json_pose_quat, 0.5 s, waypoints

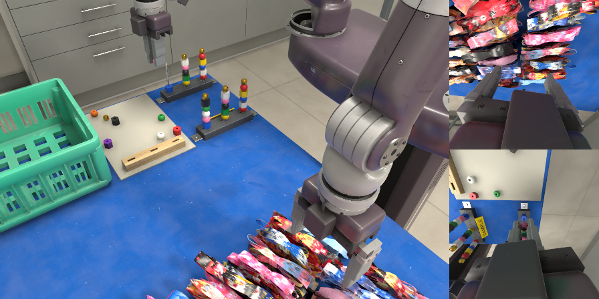R 343 -437 128, 1 0 -100, 22 -98 0, 17. L 373 179 107, 0 0 -100, 0 -100 0, 94. Base. Camera 650 329 566, -41 -61 -68, -83 56 0
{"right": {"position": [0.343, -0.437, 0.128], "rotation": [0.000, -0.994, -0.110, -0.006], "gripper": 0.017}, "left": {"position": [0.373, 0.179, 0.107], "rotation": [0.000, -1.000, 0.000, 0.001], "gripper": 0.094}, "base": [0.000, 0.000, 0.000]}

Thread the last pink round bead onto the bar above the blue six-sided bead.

{"right": {"position": [0.319, -0.439, 0.136], "rotation": [0.001, -1.000, -0.004, 0.000], "gripper": 0.000}, "left": {"position": [0.373, 0.178, 0.107], "rotation": [0.000, -1.000, 0.000, 0.000]}}
